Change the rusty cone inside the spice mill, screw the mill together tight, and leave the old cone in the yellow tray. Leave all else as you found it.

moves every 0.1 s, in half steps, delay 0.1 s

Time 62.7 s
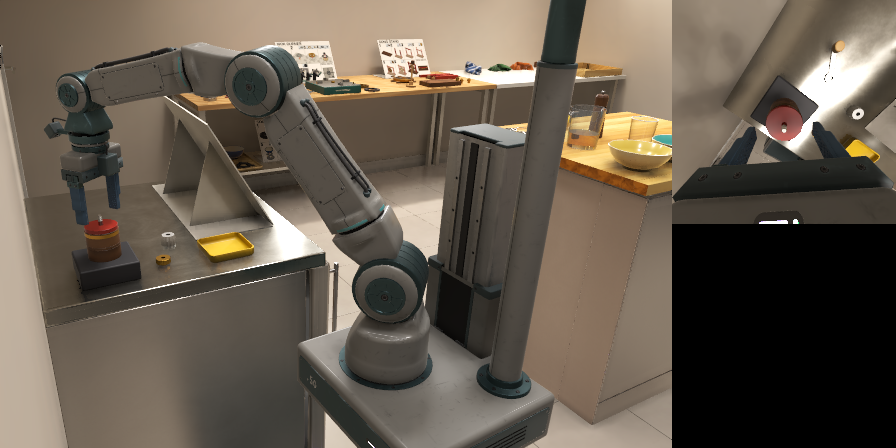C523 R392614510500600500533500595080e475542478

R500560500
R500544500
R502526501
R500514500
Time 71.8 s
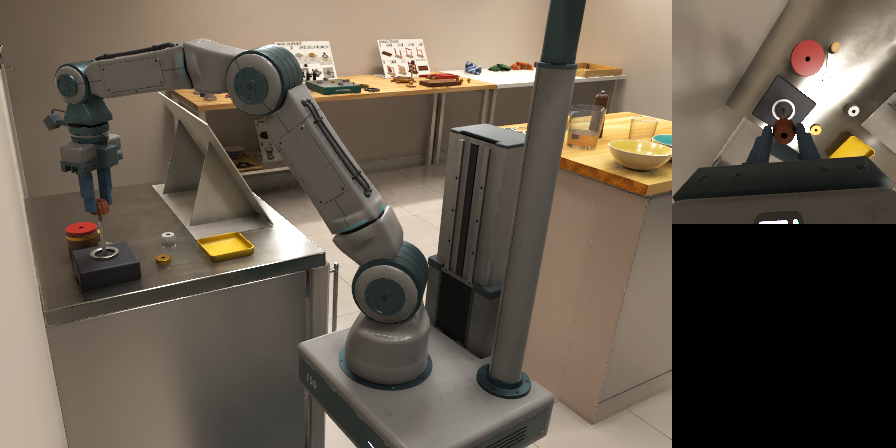C523 R394606510500600500533500594033e477541478

R575506543
R586524548
R592536549
R592540549
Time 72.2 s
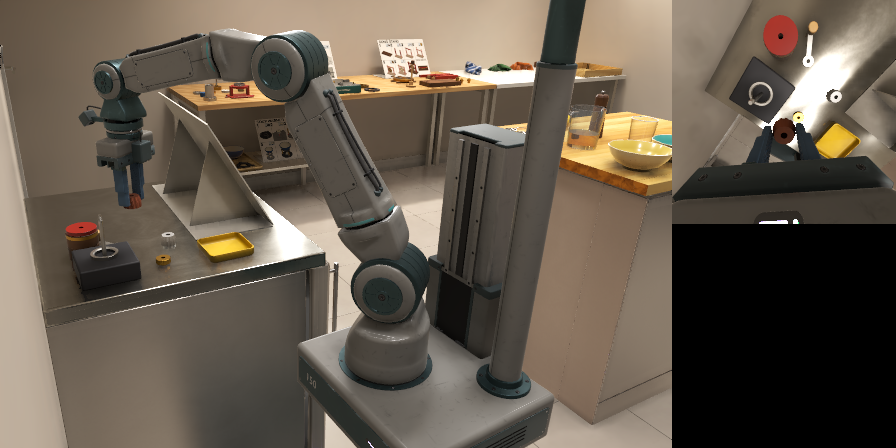C523 R409609518500600500533501594033e485536479

R590544549
R590546549
R588548548
R586548548
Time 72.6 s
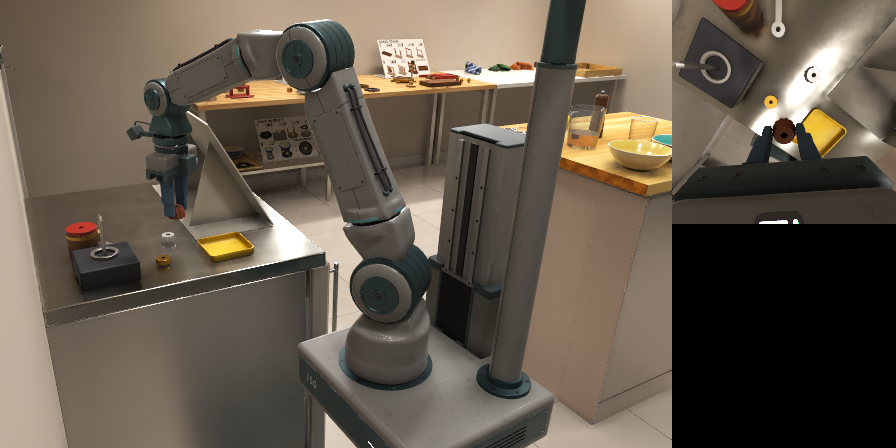C523 R427618528500600499533501594033e495532480

R581550544
R576548541
R558542531
R540532522
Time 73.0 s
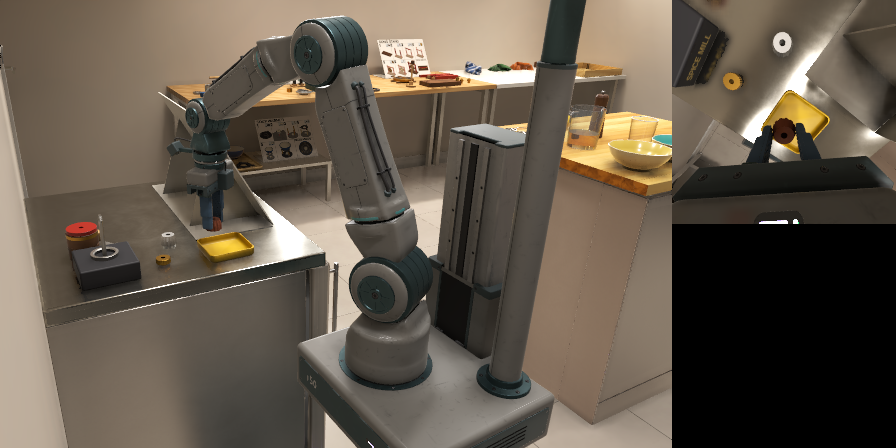C523 R443629537500600499533501594033e500530481

R522522510
R511512505
R502506501
hold
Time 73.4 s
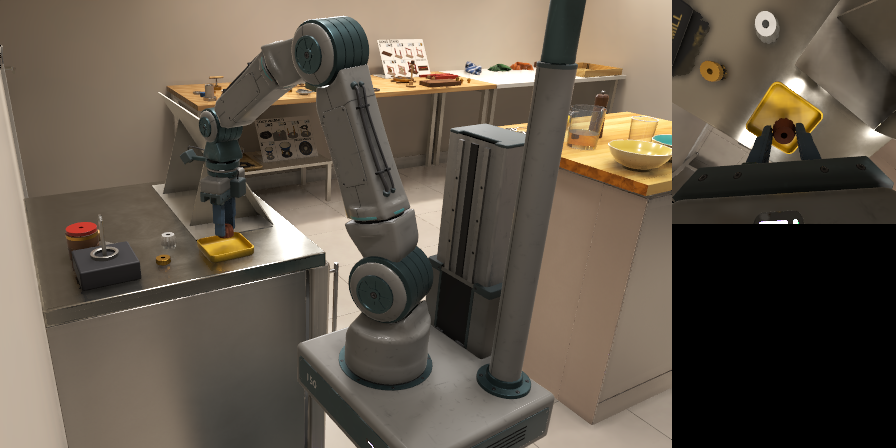C523 R447633539500600500533500594033e500531483

hold
R500498500
hold
R500508500
R499522498e495504511
R499534498e492506514
